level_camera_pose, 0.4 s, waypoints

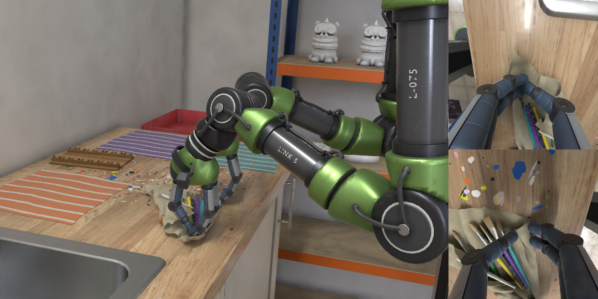R 3 398 1080, 2 100 -1, 98 -2 -22, 15, tips 0 -16 145, 12 15 147, -12 16 147. L -37 396 885, 2 100 0, -95 2 30, 0, tips 0 6 146, 12 -1 146, -12 -4 147. Base. Camera 1330, 1 27 96, 100 -5 0
R501599520502600499598498478015t500500500i500500500m500500500 L491599471502600500405502530000t500500500i500500500m500500500 B500500500

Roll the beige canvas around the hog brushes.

R501599520502600499598498478000t500508500i500491500m500492500 Lt500480489i500514492m500516492
